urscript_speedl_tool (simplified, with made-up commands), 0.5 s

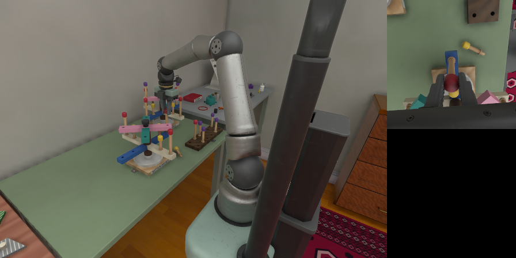R -120 398 946, -1 100 0, 83 1 -55, 21. Base. Camera 618, 2 46 89, 100 -4 0

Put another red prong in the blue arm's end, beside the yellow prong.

speedl(in_tool([0.000, 0.000, 0.014, 0.00, 0.00, 0.00]), a=5)
rq_move(255)
set_base([0.000, 0.000, 0.000])
